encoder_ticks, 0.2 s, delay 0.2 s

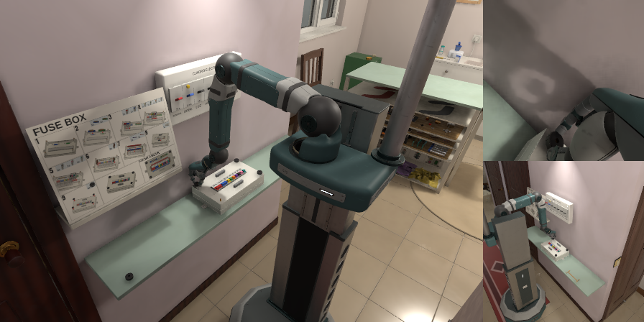R joints 91 74 103 -38 -4, 53 -520 81, -3 -8 -100, 4 -100 7, 8, tips 14 31 124, 18 63 125, 6 45 63. Torso joints 888. Base. Camera 753 338 936, -63 -54 -56, -66 75 3
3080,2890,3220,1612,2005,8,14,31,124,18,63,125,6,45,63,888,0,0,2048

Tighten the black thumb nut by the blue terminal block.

3089,2892,3225,1606,2123,0,19,58,114,20,36,114,6,45,63,888,0,0,2048
